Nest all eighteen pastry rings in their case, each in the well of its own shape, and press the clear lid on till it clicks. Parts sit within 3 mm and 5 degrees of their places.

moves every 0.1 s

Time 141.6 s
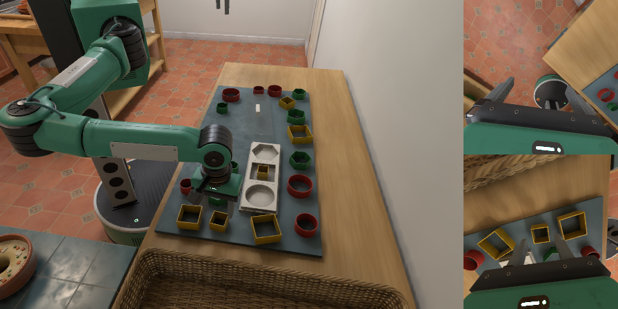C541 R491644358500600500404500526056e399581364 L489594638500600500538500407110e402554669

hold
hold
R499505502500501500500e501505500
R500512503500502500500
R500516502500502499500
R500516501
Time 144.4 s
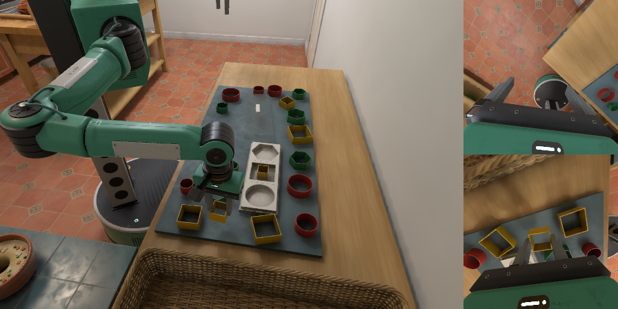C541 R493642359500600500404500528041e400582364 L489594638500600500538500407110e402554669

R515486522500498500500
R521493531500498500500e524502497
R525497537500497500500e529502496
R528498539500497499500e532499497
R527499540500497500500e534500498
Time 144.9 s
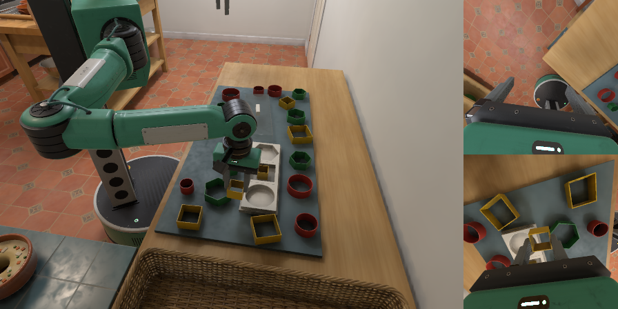C541 R505638376500600500403500524041e413582362 L489595638500600500538500407110e402554669

R528498540501497500500e537496499
R527500540501497500500e539496501
R527499540500497499500e539499503
R525504536500497499500
R521509530
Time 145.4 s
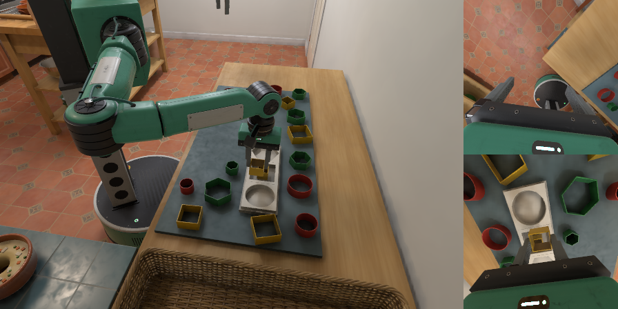C541 R520639397500600500402500518041e433580363 L489594638500600500538500407110e402554669

R514508521500499500500
R507505513
R503503507500499499500
R501501503
hold
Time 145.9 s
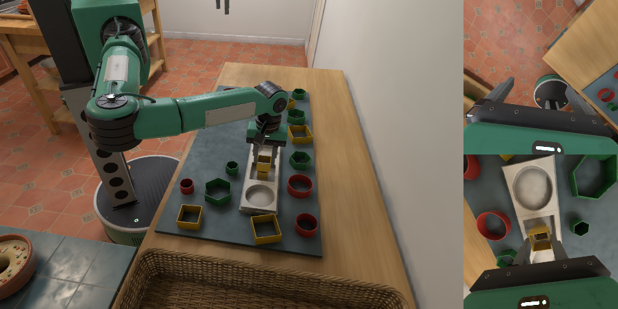C541 R525643404500600500401500517041e441579364 L489594638500600500538500407110e402554669

hold
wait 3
R499500500
R498502500501499500500
R498504500
R498504500
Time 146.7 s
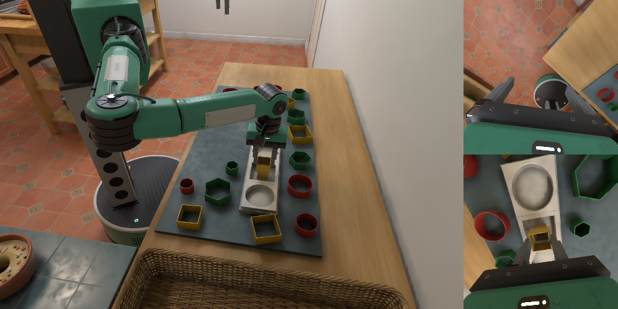C541 R525644404500600501401500516041e440579364 L489594638500600500538500407110e402554669

R499504501
R499505501
R499505500
R499504500
R499504500
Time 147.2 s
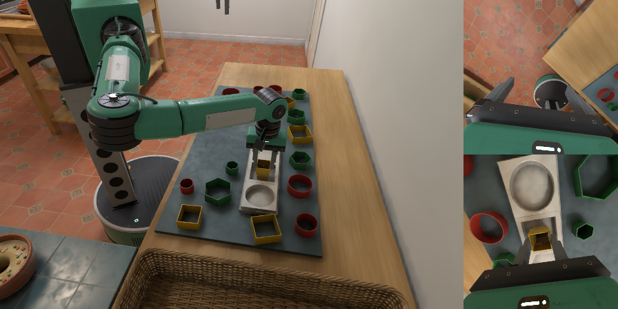C541 R525647404500600501401500516041e441579364 L489594638500600500538500407110e402554669

R499504500
R499504501
R499505501
R499505500
R499504500
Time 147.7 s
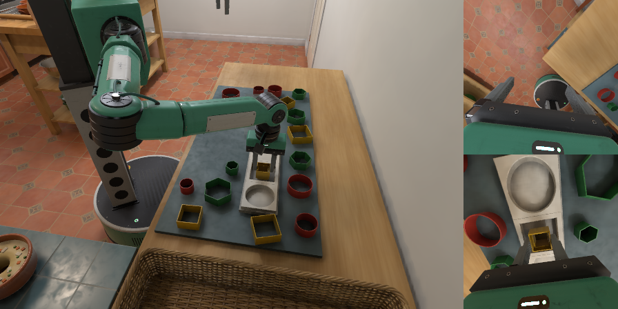C541 R525651404500600501401500516041e442578365 L489594638500600500538500407110e402554669

R498504500
R498504500
R499503501
hold
hold
hold
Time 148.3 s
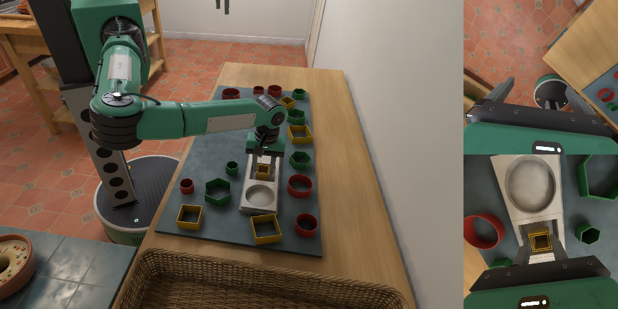C541 R525652404500600500401500516041e442578365 L489594638500600500538500407110e402554669

R499500501500500500523
hold
R499499500
hold
hold
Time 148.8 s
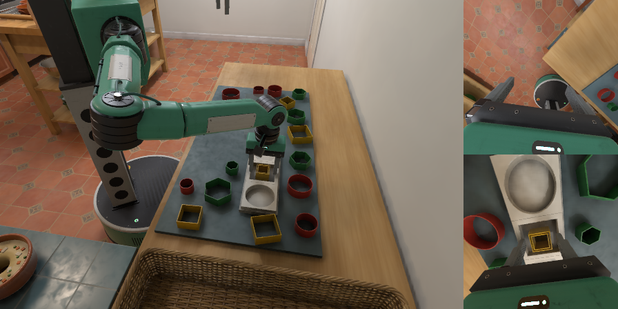C541 R525653404500600500401500516064e442578365 L489594638500600500538500407110e402554669

hold
R500491500
R500483501
R502480508500498499500
R505480518500496499500
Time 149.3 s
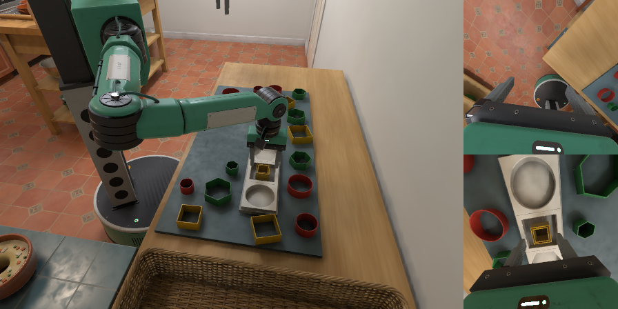C541 R526646406501600500401501514064e442578365 L489594638500600500538500407110e402554669

R509481531500493500500
R513484541500491500500
R516491548500490500500
R517497552500489500500
R518499554500488500500
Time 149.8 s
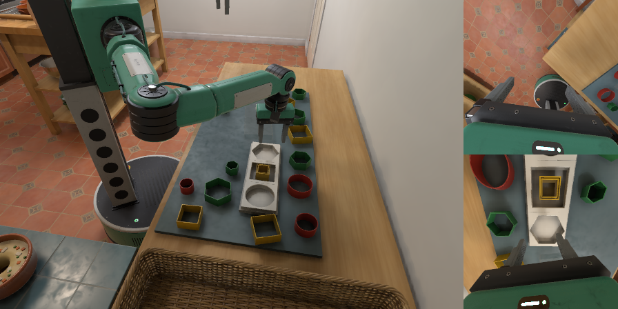C541 R534641430501600500400501496064e459577370 L489594638500600500538500407110e402554669

R518499553500488500500
R517498553500489500500e545495527 Le500500500
R517499553500489500500e544493530
R517498552500488499500
R517499552501488499500
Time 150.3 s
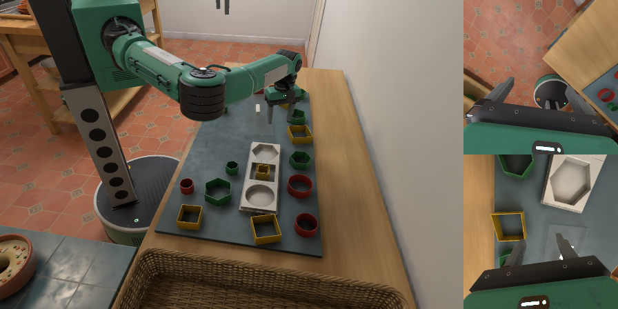C541 R544641459500600500404500474064e483575385 L489594638500600500538500407110e402554669

R517499553501489500500
R517499553500489500500
R517499553500488499500
R517498553500488499500
R517498552500488500500e529497546
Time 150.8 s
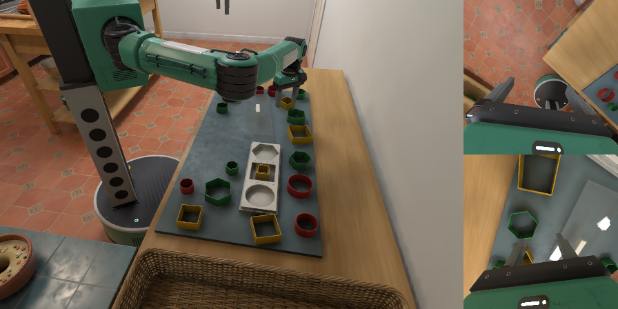C541 R554641488500600500412500453064e502575407 L489594638500600500538500407110e402554669

R517499552500489500500e527496549
R515502547500490499500
R513504541501491499500
R509505527501494499500
R505505516500496499500
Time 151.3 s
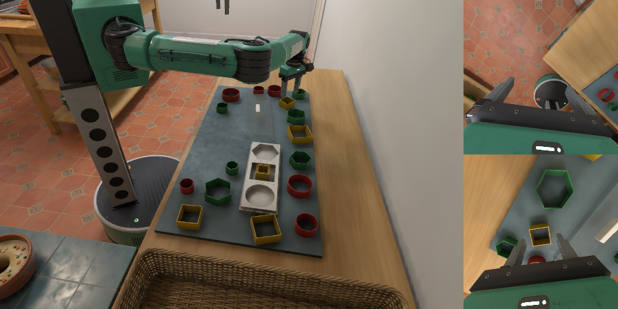C541 R561643509500600500420500440064e513575429 L489594638500600500538500407110e402554669

R501504507
L499499499
hold
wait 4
R499499499
R499499498
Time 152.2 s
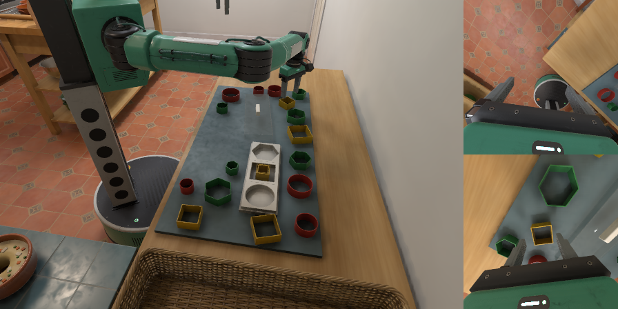C541 R562644511501600500421501439064e514575431 L489594638500600500538500407110e402554669

hold
hold
hold
R498505500500501501500
R496512501500502501500
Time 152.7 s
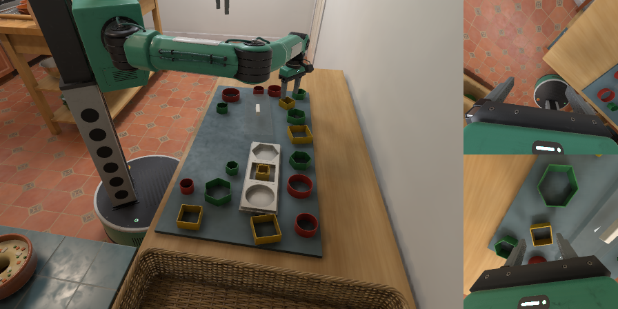C541 R561646510500600500420500440064e513576431 L489594638500600500538500407110e402554669

R496516501500502501500
R497516500
R498514499
R499509500
R499503500
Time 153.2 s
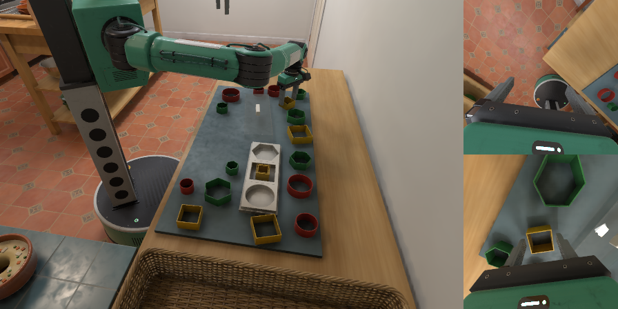C541 R560653511499600500419499441064e514580432 L489594638500600500538500407110e402554669

hold
hold
hold
R499499499500501500480
hold
hold
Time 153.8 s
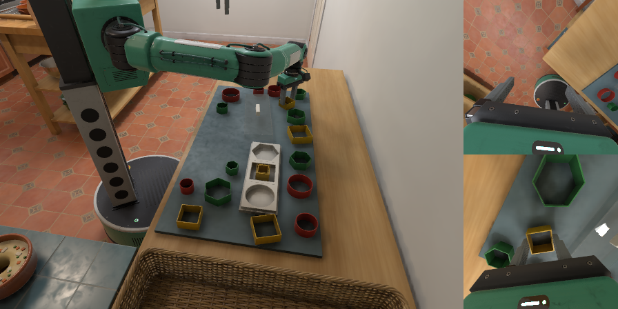C541 R560653511499600500419499442049e514580432 L489594638500600500538500407110e402554669

hold
R499499500
R499499500500499500493
R499499500500500500504
hold
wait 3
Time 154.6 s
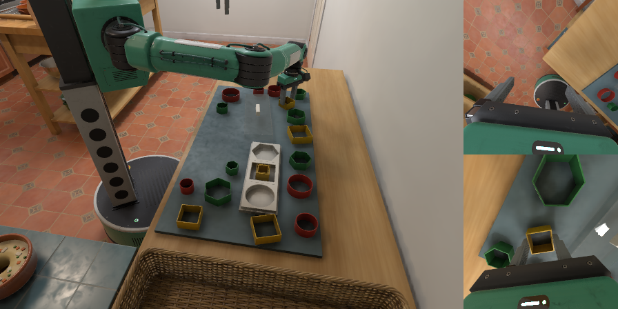C541 R560653511499600500419499442049e514580432 L489594638500600500538500407110e402554669

R500492500500499499500
R500484500
R500476500500499500500
R499472498
R496475491500498500500
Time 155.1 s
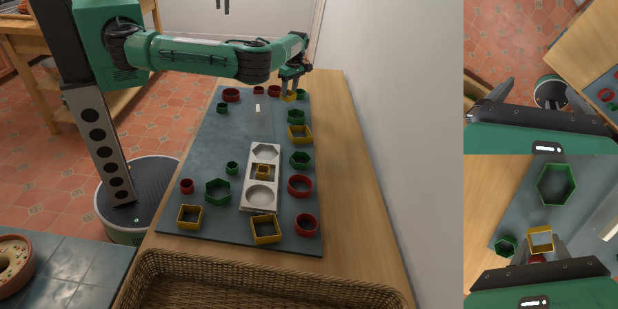C541 R560643510500600500420500440049e513576431 L489594638500600500538500407110e402554669

R494479483500497500500
R490486470500494500500
R486493459500492500500
R483497451500490500500e480499459
R482499448500489501500e475498456
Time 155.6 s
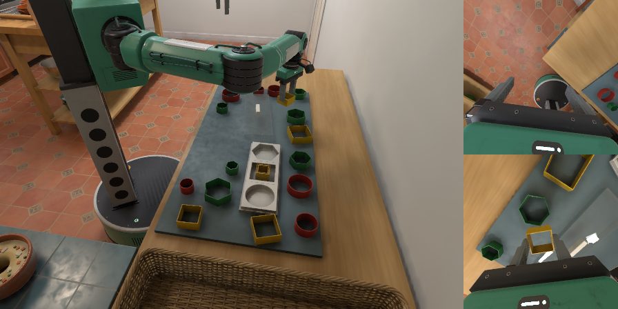C541 R554638490501600500430501429049e506574413 L489594638500600500538500407110e402554669

R481499447500489501500e473499458
R481500447500490501500
R482499448499490500500
R482499447499489500500
R482499447500489500500
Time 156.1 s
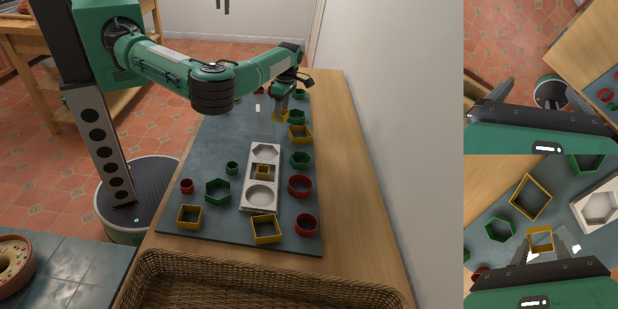C541 R544638461501600500446500416049e488575390 L489594638500600500538500407110e402554669

R481499447500489500500
R481499447499489501500
R481499447499490501500
R482499448500490500500
R481499448500489500500
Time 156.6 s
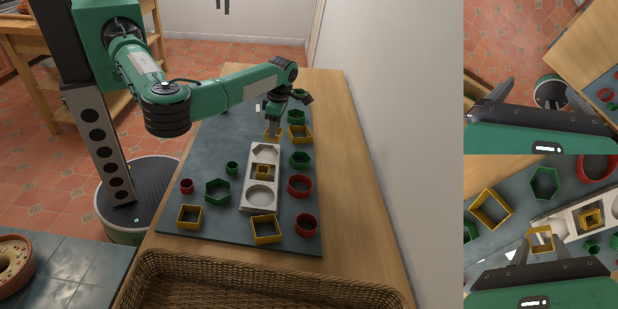C541 R535638432500600501464501407049e465577373 L489594638500600500538500407110e402554669

R481499447499489500500
R482500449499490500500
R483505453500491500500
R485509460500492500500
R489509472499494500500e481503496
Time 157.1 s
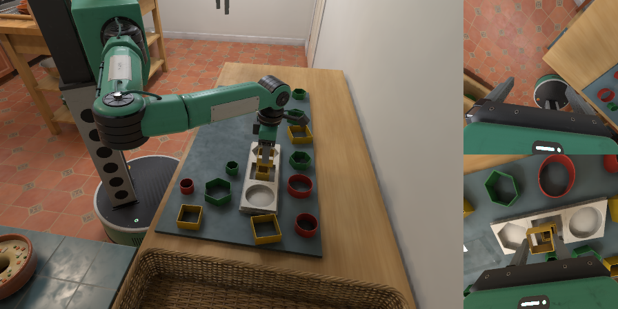C541 R526641407500600500481500402049e444578365 L489594638500600500538500407110e402554669

R494507483499496500500e491504498
R497503492
R498501497500499500500
R498499499
hold
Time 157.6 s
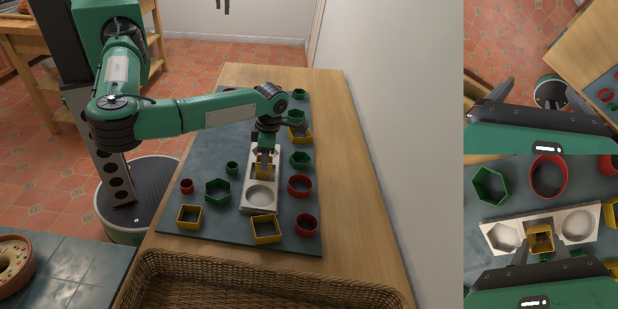C541 R525643403500600500484500401049e440579364 L489594638500600500538500407110e402554669

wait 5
R499499501
R499499502
hold
hold
R499498500
hold
hold
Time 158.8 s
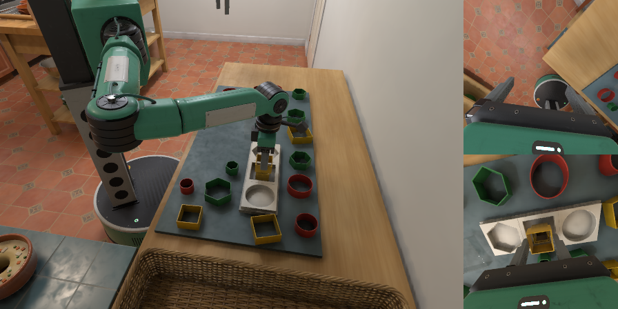C541 R525643404500600500484500401049e441579364 L489594638500600500538500407110e402554669

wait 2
R499500500
R498502500500500501500
R498504500
R499505501
R499505501
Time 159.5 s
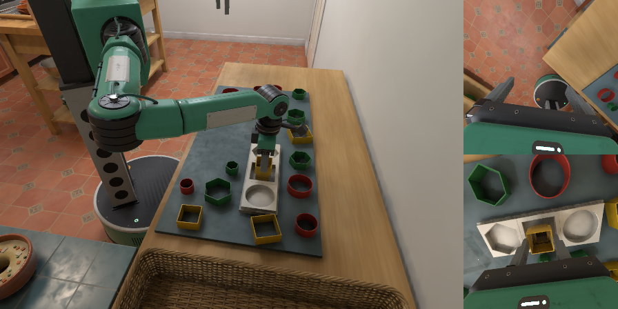C541 R525645404499600500484500401049e441579364 L489594638500600500538500407110e402554669

R498505500
R498504500
R499504500
R499504500
R499504500
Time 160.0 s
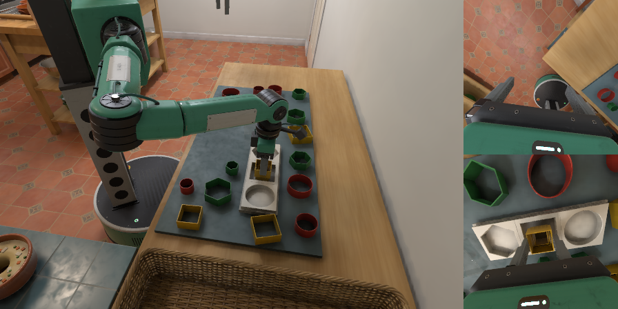C541 R525648404499600500484500401049e442579365 L489594638500600500538500407110e402554669

R499504501
R499505501
R499505500
R499504500
R499504501
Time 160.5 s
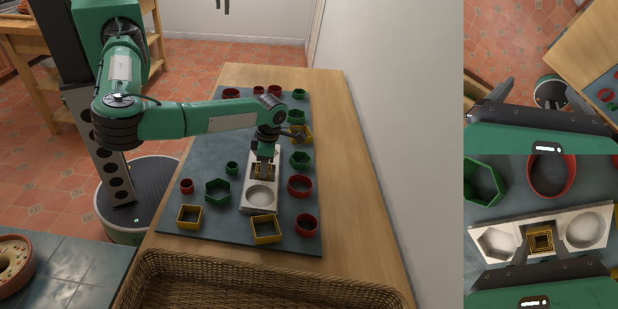C541 R525651404499600500484500401049e442579365 L489594638500600500538500407110e402554669

R498503501
R498501500
hold
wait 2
R499500500500500500523
hold
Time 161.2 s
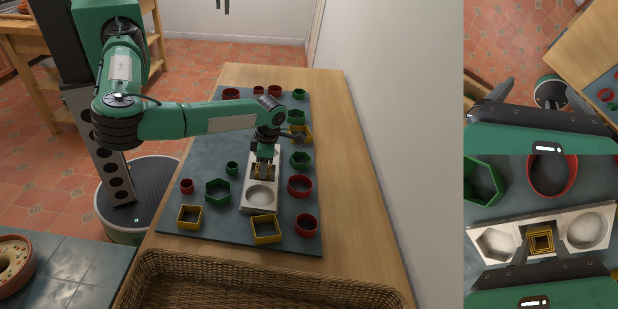C541 R525652404500600500484500401053e442579365 L489594638500600500538500407110e402554669

hold
hold
hold
hold
R499490501
R499482501500501500500
